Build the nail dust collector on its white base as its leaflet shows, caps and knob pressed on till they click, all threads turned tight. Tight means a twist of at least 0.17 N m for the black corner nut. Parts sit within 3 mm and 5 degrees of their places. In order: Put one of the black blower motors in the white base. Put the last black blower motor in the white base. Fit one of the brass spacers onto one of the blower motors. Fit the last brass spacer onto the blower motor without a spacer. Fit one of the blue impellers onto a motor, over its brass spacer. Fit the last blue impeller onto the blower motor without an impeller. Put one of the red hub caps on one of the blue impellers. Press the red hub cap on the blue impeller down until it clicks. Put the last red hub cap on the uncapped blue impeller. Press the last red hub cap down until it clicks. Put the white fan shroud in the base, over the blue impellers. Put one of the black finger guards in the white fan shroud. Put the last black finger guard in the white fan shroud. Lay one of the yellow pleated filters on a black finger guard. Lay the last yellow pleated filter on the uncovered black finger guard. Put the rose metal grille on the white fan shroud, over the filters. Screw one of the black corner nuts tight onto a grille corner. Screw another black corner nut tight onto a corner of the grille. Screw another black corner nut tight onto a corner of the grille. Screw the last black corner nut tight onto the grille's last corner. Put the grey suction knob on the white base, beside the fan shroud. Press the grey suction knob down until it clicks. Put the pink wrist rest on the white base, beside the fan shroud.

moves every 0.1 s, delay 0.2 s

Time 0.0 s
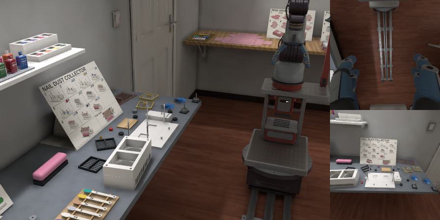C524 R638607637500600500594500465126t518426647i518574647m482574647r482426647e669507719

hold
B502500499
B508500495
B517500489
B526501482
B535501477
B543502472
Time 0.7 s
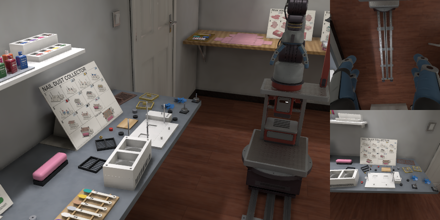C524 R635607635500600500593500464126t518426647i518574647m482574647r482426647e667507716

B550503467
B556505462
B562506458
B567509456
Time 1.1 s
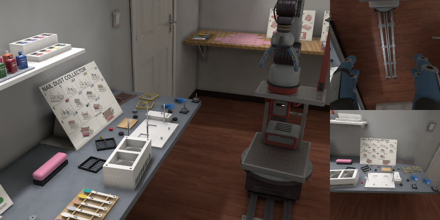C524 R620607625500600500590500457126t518426647i518574647m482574647r482426647e657507703

B571511453
B574514452
B575517450
B574520450
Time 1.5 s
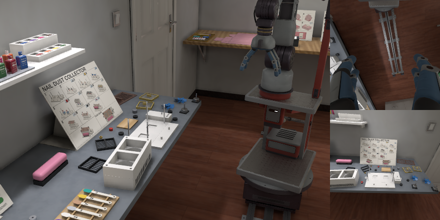C524 R594607609500600500585500447126t518426647i518574647m482574647r482426647e641507683

B573522450
B570524452
B567526454
B562526456
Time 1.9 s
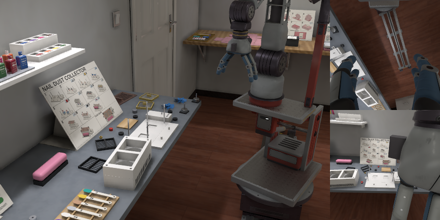C524 R566607593500600500576500435126t518426647i518574647m482574647r482426647e623507659

B556525459
B549524463
B542523468
B536520473
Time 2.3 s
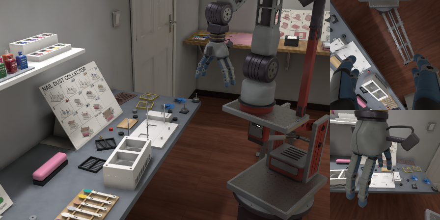C524 R543607581500600500568500426126t518426647i518574647m482574647r482426647e607507639

B529517478
B521513484
B513508490
hold
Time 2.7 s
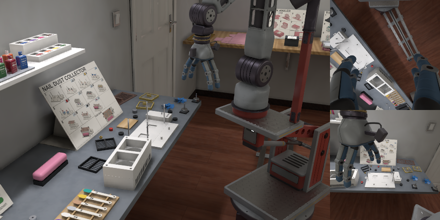C524 R529607574500600500562500421126t518426647i518574647m482574647r482426647e598507628

hold
hold
R497501504500503500500t500503500i500497500m500497500r500503500 B500501500
R494503509500508500500t500507500i500493500m500493500r500507500
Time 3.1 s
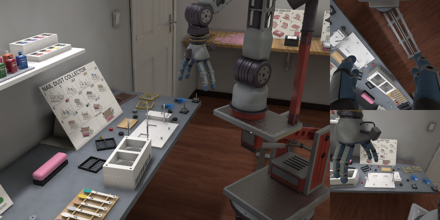C524 R526607573500600500560500420126t518426647i518574647m482574647r482426647e596507625

R490505515500514501500t500509500i500491500m500491500r500509500
R485508521499518501500t500510500i500490500m500490500r500510500
R481510527499524502500t500509500i500490500m500490500r500510500
R478512533500529502500t500507500i500490500m500490500r500510500
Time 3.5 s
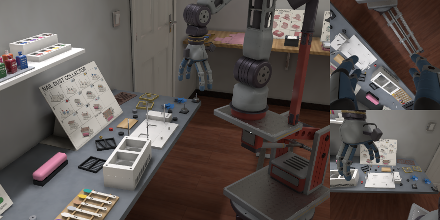C524 R524608576499600500552500415117t518433647i518566647m482566647r482434647e596507625

R478513537500532502500t500505500i500489500m500489500r500511500
R478514540500533502500t500505500i500489500m500489500r500511500
R481515542500534502500t500506500i500489500m500489500r500511500
R483515543501534503500t500507500i500489500m500489500r500511500
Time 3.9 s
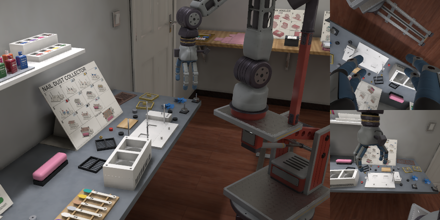C524 R516612588497600499517500401094t518444647i518554647m482554647r482446647e595507623

R486514545502534503500t500508500i500489500m500489500r500511500
R489514546502533502500t500509500i500489500m500489500r500511500
R493514546502533502500t500509500i500495500m500495500r500505500
R495514546502534502500t500508500i500495500m500495500r500505500
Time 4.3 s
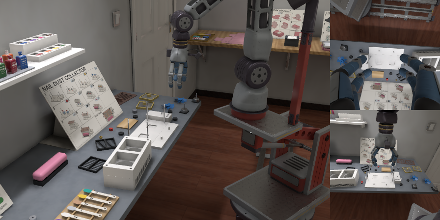C524 R509618605494600501471499404072t518452647i518540647m482540647r482460647e591507622

R498514547502534502500t500509500
R500515547502534502500t500505500
R503514547503533502500t500501499i500498499m500498499r500502499
R505514547503533501500t500502500i500500499m500500499r500500499
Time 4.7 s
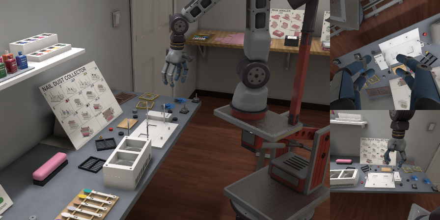C524 R507624624494600505430500428054t518463647i518533647m482533647r482467647e588507622

R508514546503534500500
R511515545503534500500r500499500
R515514544503534500500
R518514543503533500500
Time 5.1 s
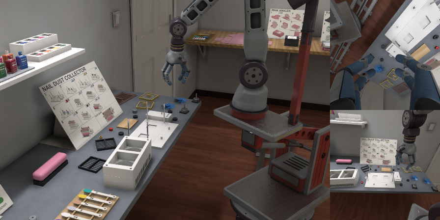C524 R509630643496599510406500467049t518467647i518532646m482532646r482468646e583508624

R519513541504532500500
R520513538503531499500
R518512533503527499500
R515510527502522499500
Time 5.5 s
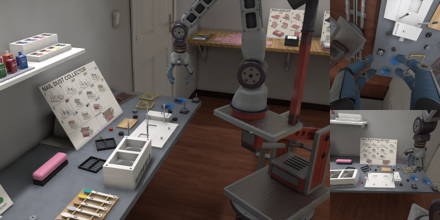C524 R515635660502599514401500513049t518468647i518532646m482532646r482468646e578508628

R512507519502516499500
R508505513501511500500
R504503507501506500500
hold
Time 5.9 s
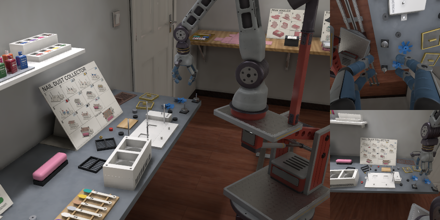C524 R522640672507599515410500543049t518468647i518532646m482532646r482468646e574509632

hold
hold
hold
hold
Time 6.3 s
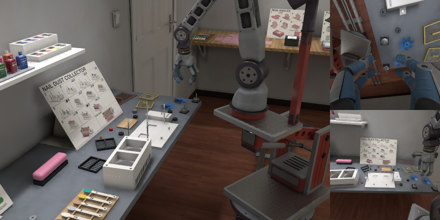C524 R523640673508599515412500548049t518468647i518532646m482532646r482468646e574509633

R499500500
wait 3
R500501500
R499507500e499507498
R499515499e498515497
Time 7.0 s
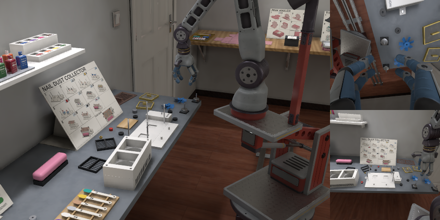C524 R523640673508599515412500548049t518468647i518532646m482532646r482468646e574509633

R499523499e496522497
R500527500e493523498
R500528500e493523499
R500524500e496522498
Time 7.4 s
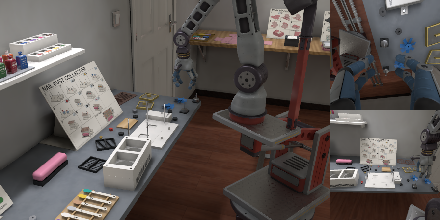C524 R522647673508599515412500548049t518468647i518532646m482532646r482468646e572514632

R500521500e499521497
R500521500e499522497
R500522501e499522497
R501522501e499523497
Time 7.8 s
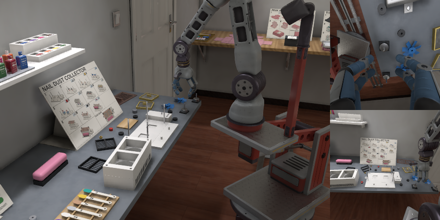C524 R522657673508599515412500548049t518468647i518532646m482532646r482468646e570523632

R501521501e500522497
R501516500e504521495
R500509500e504513496
hold
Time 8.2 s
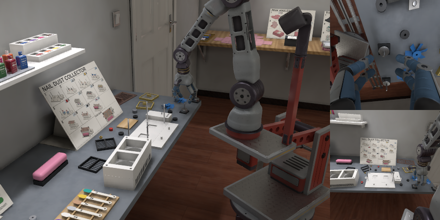C524 R523666674508599515412500548049t518468647i518532646m482532646r482468646e570532631

hold
hold
hold
R502507501
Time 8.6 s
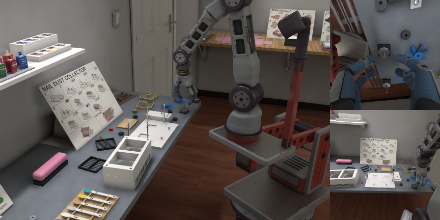C524 R523667674508599515412500548049t518468647i518532646m482532646r482468646e571536630

R503515502
R503521502
R503523502500499500500
R502520501
